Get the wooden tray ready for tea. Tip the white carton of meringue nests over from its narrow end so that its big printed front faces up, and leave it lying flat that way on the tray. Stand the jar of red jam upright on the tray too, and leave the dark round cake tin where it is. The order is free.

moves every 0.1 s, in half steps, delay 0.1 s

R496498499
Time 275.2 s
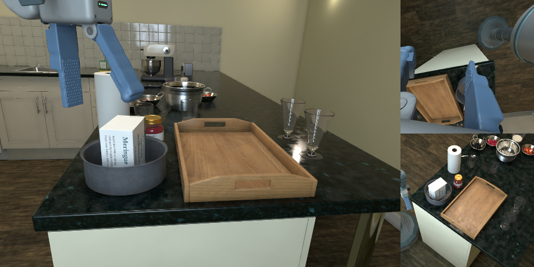C519 R453526348500600500406500534090e377404346

R497500507502508500500
R499504516502518500500
R500508535504534499500
R503512550506550499500
R503516560506562499500
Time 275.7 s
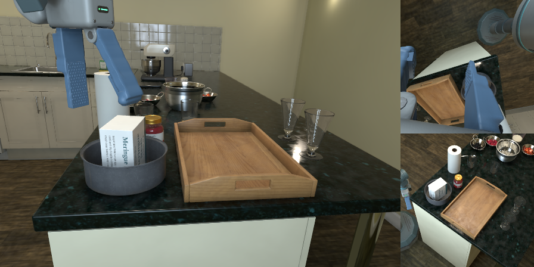C519 R453528354500600502416499554090e379404348

R504516566508566499500
R503518569508568497500
R504518566508568497500
R504518566508568499500
R504516566510568498500
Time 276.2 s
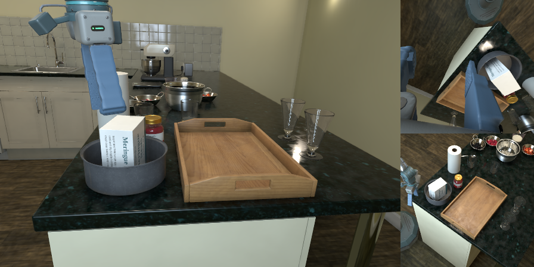C519 R455533371504600506461496592090e382406353

R504518566509568496500
R504518566509568496500
R504516566508570499500
R504516566508570499500
R504518566508568499500
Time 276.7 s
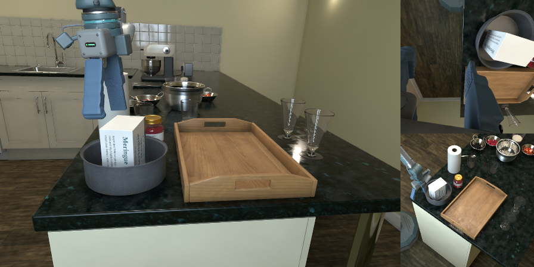C519 R457538389510599508520490597090e386408360

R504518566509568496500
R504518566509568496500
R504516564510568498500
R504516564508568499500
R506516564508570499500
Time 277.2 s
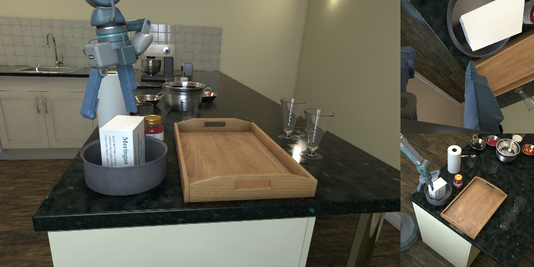C519 R459543406517598506571484568090e389412370

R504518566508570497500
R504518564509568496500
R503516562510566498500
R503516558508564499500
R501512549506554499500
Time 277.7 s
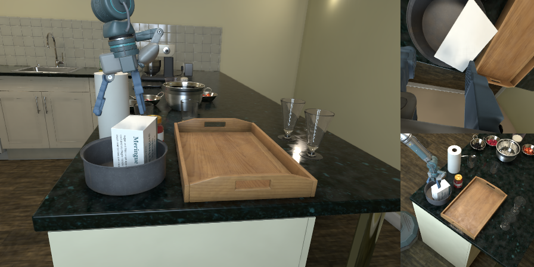C519 R460548423520598501597480516090e393418381

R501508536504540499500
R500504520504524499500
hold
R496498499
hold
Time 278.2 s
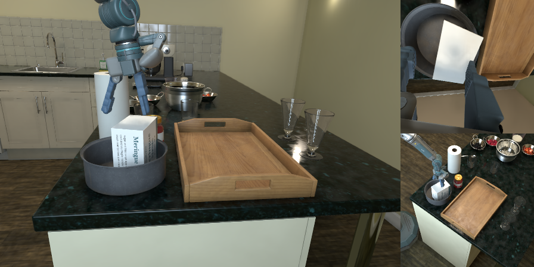C519 R461550428521598499598479496090e394421385

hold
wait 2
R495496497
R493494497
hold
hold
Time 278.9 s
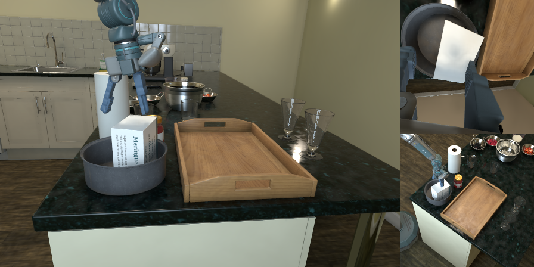C519 R460550428521598499598479496090e394420385

R498498498
R500498498
R511502496500506500500
R521506492500510500500
R527512491500512500500
R523516494500508500500
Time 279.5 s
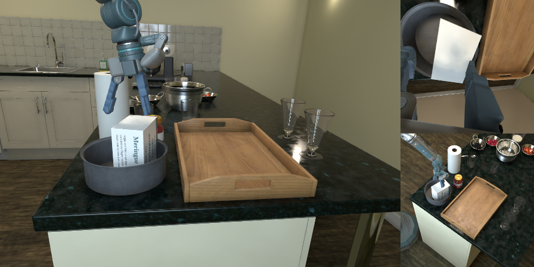C519 R464551427520598498598480492090e397423386

R511522496500504500500
R502524498
R496524499
R494520499
R496510499
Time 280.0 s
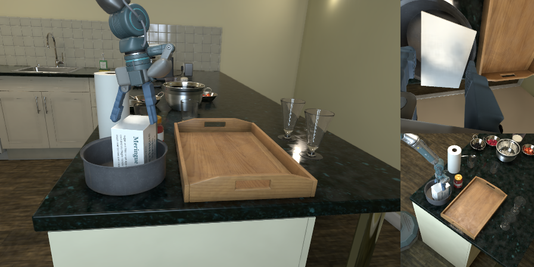C519 R466557427520598498597480489090e400426388

R496502499
hold
R496498499500500500491
hold
hold
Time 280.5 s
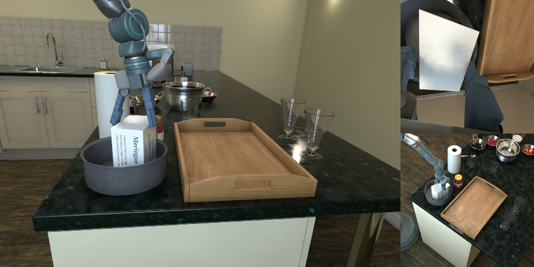C519 R466559427520598498597480489086e401427388

hold
R498494498
R498482498
R498466498
R498444498
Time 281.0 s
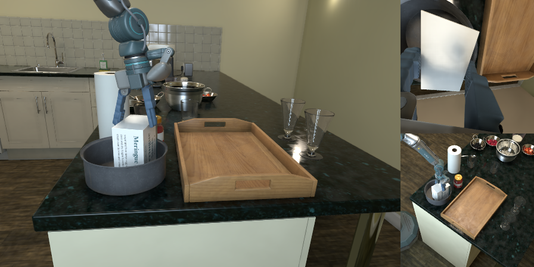C519 R466558427520598498597480489083e400426388

R498426498
R498418498
R496422499
R496438499
R498456498
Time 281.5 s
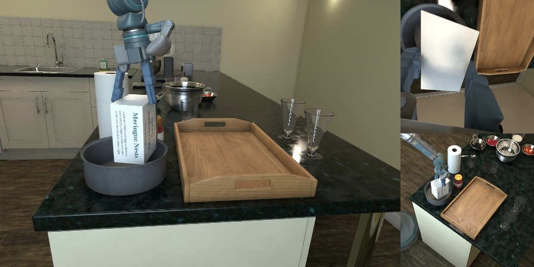C519 R466539427520598498597480489083e392418382

R498478498
hold
hold
R500480500503500495500
R507462503506496489500
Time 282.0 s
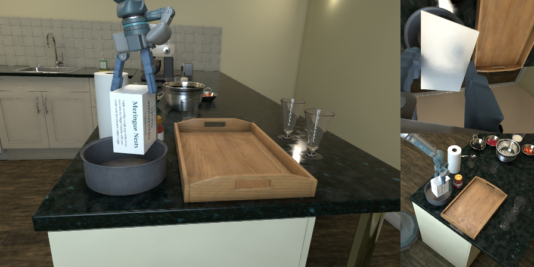C519 R466536427520598498597480489083e391417381

R520450507511490482500
R530452511514486477500
R541462513517482472500
R548470516517480470500
R548478516515478471500
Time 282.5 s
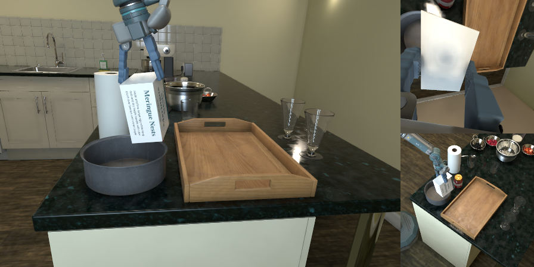C519 R473526429535593510594465495083e386413376

R548480516513478471500
R548486516513478469500
R550488515513478469500
R548496516513476469500
R548502516513476469500
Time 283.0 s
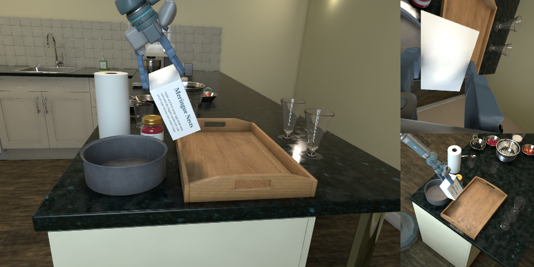C519 R486523434554579529581442507083e388413374

R550510515511478470500
R552516515511480470500
R551526513510480468500
R551534513510478468500
R551542513510478468500
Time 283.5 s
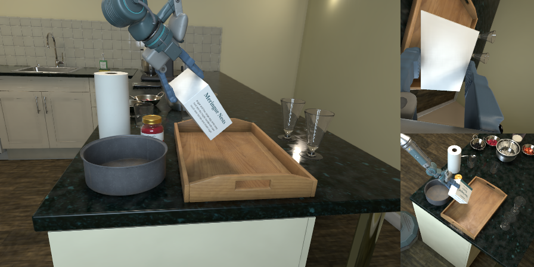C519 R500526438565559547561422514083e399420375

R551550513512480467500
R551558511512482467500
R549564511512482467500
R546568508514484467500
R542572507514486467500
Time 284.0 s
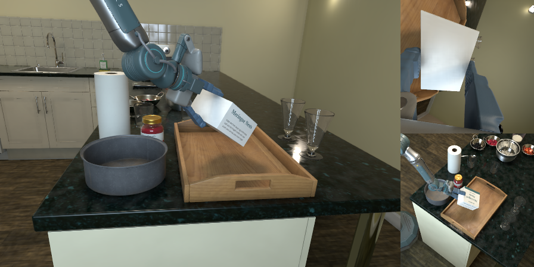C519 R514540442569534564534407514083e419440378

R538574505514488467500
R531572504513488469500
R520562500510492478500
R512548500507496484500
R504534499504498491500
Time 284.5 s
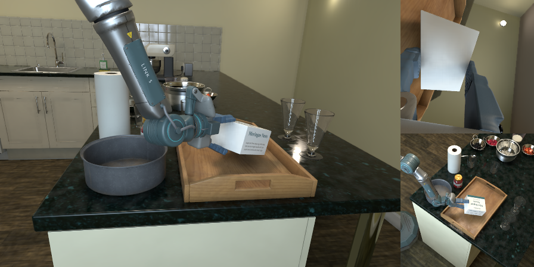C519 R524559444567507574506400505083e437473379

R502526500503498495507
R500512498502500498500
R498504498
hold
R498498498498500500500
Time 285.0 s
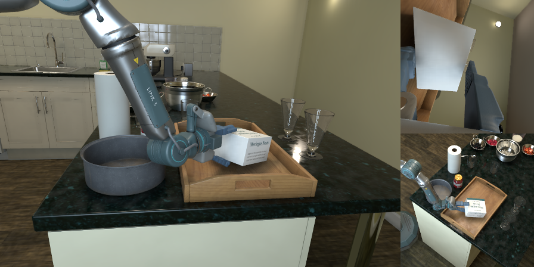C519 R525564444566504575503400503090e438479379

R500500500494500503500
R503502504491500508500
R503506508486500513500
R503506508481500518500
R503508506476500523500
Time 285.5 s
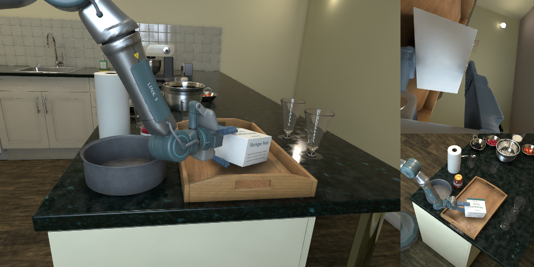C519 R526566445566514574509401510090e437475379

R500510502472500525500
R495510497472500524500
R490506492477500520500
R490502492486500513500
hold
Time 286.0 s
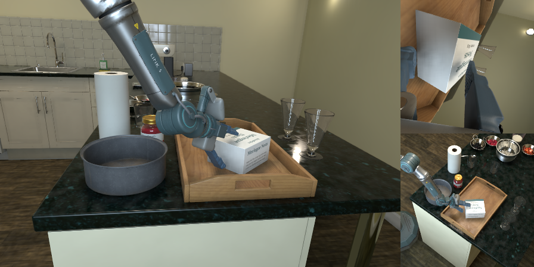C519 R526569445561539569526408530090e434466380

hold
hold
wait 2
R496494499
hold
hold
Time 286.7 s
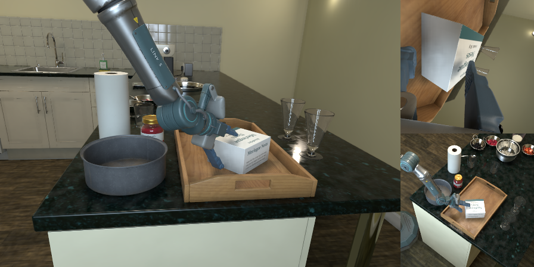C519 R525569445560542568528409532090e433465380

hold
R492478499499506504500
R484456501496514511500
R472424505495522515500
R459410510494528521500
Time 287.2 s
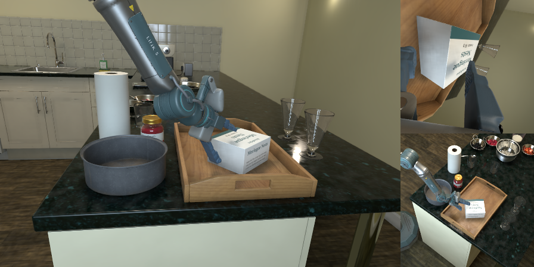C519 R523561445563548562536412531090e428455381

R441408523495530527500
R422424539496530531500
R407456556497528537500
R397486568497524541500
R395508572498522543500
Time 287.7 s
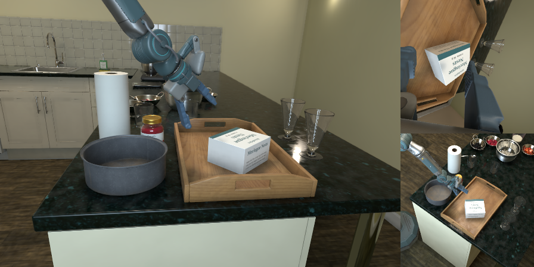C519 R503547456559567544566428521090e410436389

R395514572498520545500
R391518573500518547500
R391524573501518549500
R397536568501516551500
R409542557503516548500
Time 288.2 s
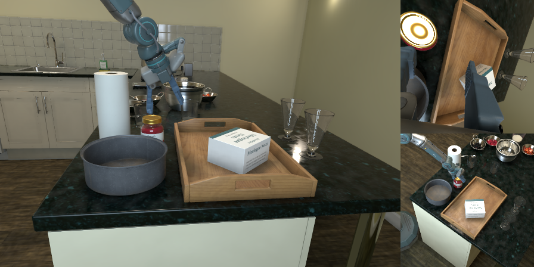C519 R480552472537586536590458509090e403435398

R432540541503512538500
R456528524501508528500
R477514510
R490502502501500506500
hold
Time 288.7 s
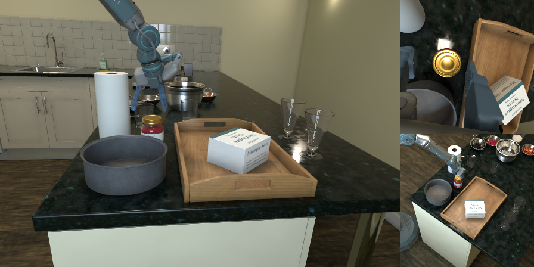C519 R467560481517592535598482501090e403442404

hold
hold
hold
R500498498
R500500498
hold
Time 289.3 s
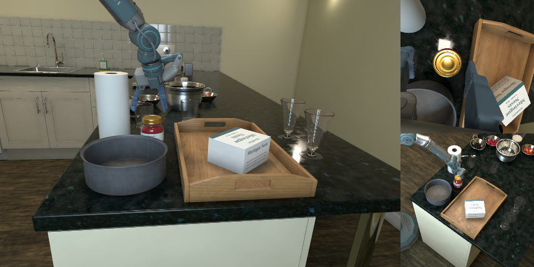C519 R468560480516592535598482502090e404442404

hold
hold
R498510498
R498526498
R496538499
R496538501
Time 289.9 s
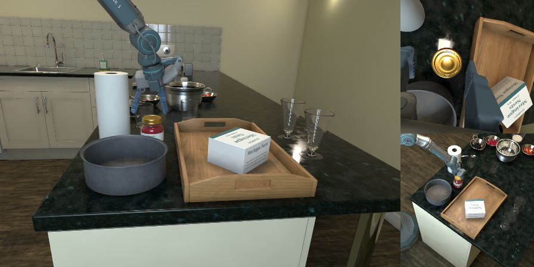C519 R468563480516592535598482502090e405444405

R494534499
R493524497
R493514497
hold
hold
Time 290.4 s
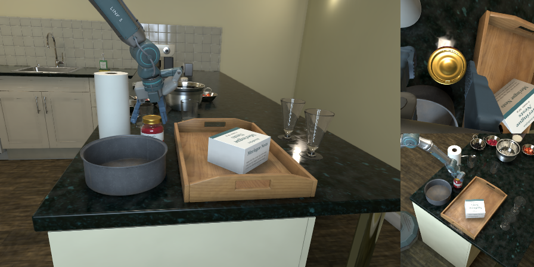C519 R467571480516592535598482502090e406448407

R498494498500500498468
hold
hold
hold
hold
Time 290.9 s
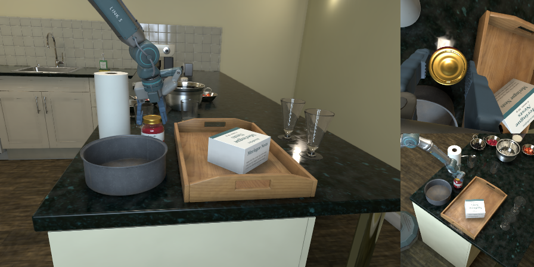C519 R467571481517592535598482502070e406448407

R498484498
R498466498
R498440498
R495424497
R495424495
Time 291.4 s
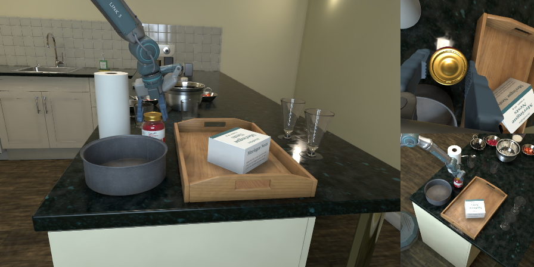C519 R467565481518592535598481502069e404443405

R495442497501500504500
R498468498
hold
hold
hold
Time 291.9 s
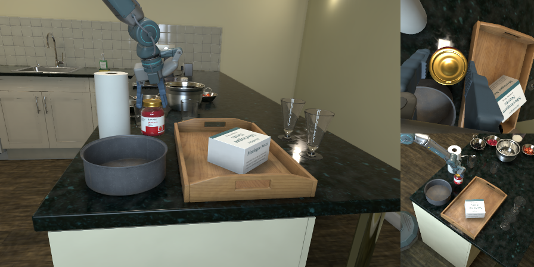C519 R467557481517592535598482502069e402440403

R493490497
hold
R493490497
R493490497
R493490497
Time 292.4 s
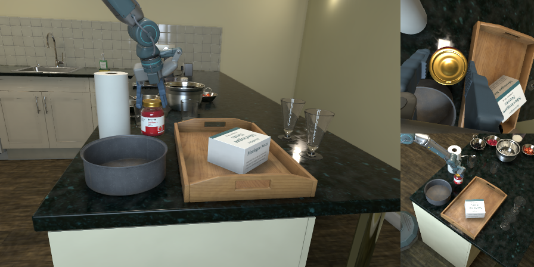C519 R467556481517592535598482502069e402439403

hold
hold
R509482494
R529472491500502502500
R560470485500510502500
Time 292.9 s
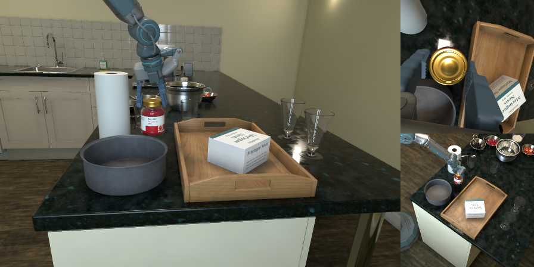C519 R469554480517592535598482501069e403439402

R586480482500520502500
R604488479500530502500
R608492478502536502500
R607496476502538500500
R602506477500538500500
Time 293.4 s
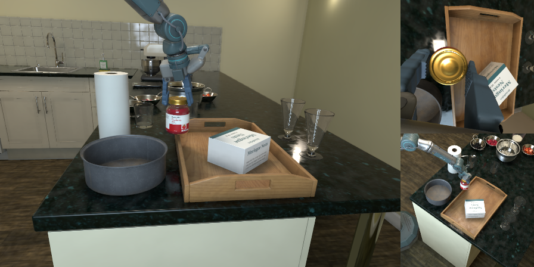C519 R496553475524592530596483477069e414451401

R584532482500532500500
R563556486500526500500
R533560490
R511544496502504500500
R497526496502500500500
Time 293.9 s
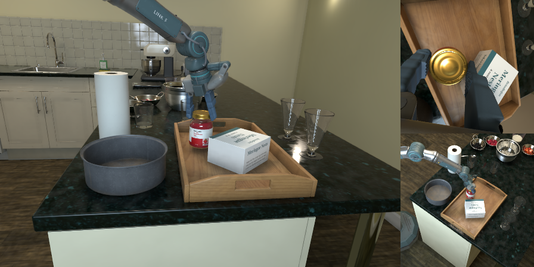C519 R511565473529593524590482460069e421467403

R493516497
hold
R494498499
hold
hold
R495492497
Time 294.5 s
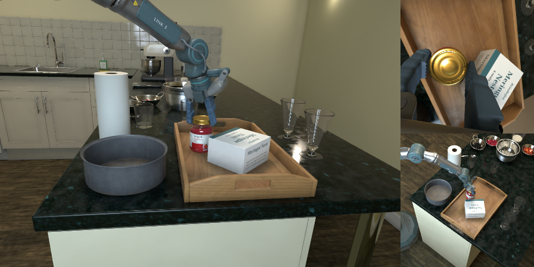C519 R511569473529592525590482460069e422470404

hold
hold
hold
R495490497
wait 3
R496496499500500500519
hold
hold
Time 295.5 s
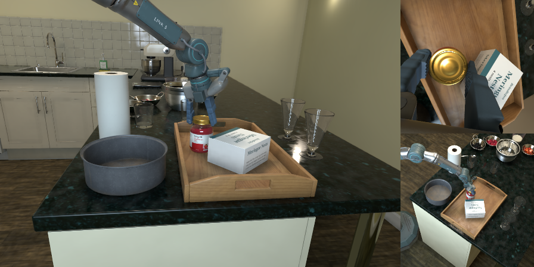C519 R511568473530592524590482460081e422470404

hold
R495498497
R497490496502500500500
R499474494
R497448486
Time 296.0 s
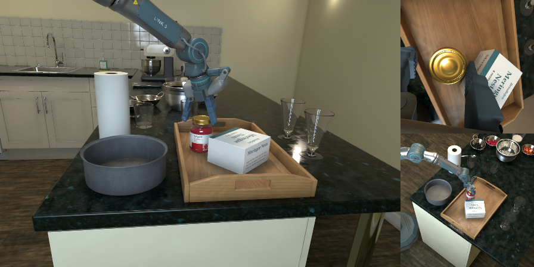C519 R511567473530592525590482460089e422468403

R494430481
R490422479
R490428481
R491444485
R494464489
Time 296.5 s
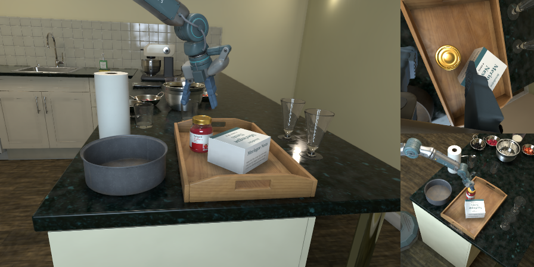C519 R510550468530592526590482459089e419456399

R495480495
hold
R496496499
hold
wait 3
R498496498
